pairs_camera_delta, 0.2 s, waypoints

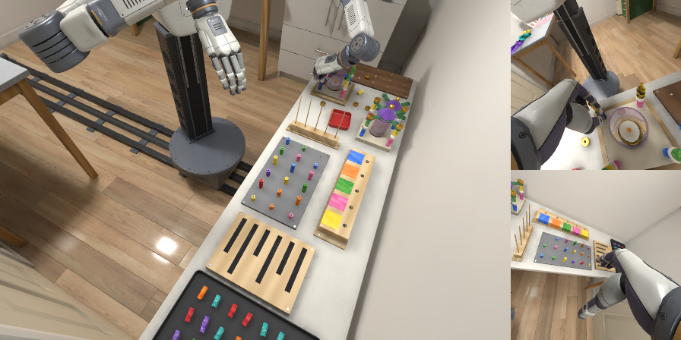R -69 -242 696, -4 58 81, 61 66 -44, 96, tips 15 -12 123, 21 106 124, 4 106 125, -13 107 122, -28 104 102. L 258 -352 1060, 6 38 92, 93 32 -19, 4, tips 15 -33 124, 16 -60 125, 6 -44 72, -10 -40 64, -21 -39 58. Base. Camera 1517, 4 -58 -81

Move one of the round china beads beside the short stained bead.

R: position x=+0 y=+0 z=+0 | L: position x=+0 y=-3 z=-5 grip=-4 thumb thumb_x=+1 thumb_y=-8 thumb_z=-2 index index_x=+1 index_y=+8 index_z=-2 middle middle_x=+0 middle_y=+0 middle_z=-3 ring ring_x=+0 ring_y=+0 ring_z=-3 little little_x=+1 little_y=-1 little_z=-3 | base forward=+0 left=+0 turn_left=+0.0
